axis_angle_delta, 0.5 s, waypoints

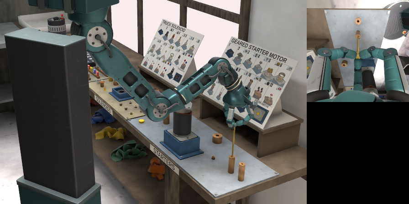R 481 -321 200, 1 0 -100, -49 87 0, 8, tips 0 -12 135, 11 6 136, -11 6 136. Base. Camera -958 -814 951, 79 46 -40, 50 -86 0

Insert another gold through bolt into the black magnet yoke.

position: -1.6 0.7 5.7; rotation: -0.03 0.46 -0.89 1.1; gripper: 0.0; thumb: 0.0 0.6 -0.4; index: -0.9 -0.6 -0.7; middle: 0.9 -0.6 -0.7
base: 0.0 0.0 0.0
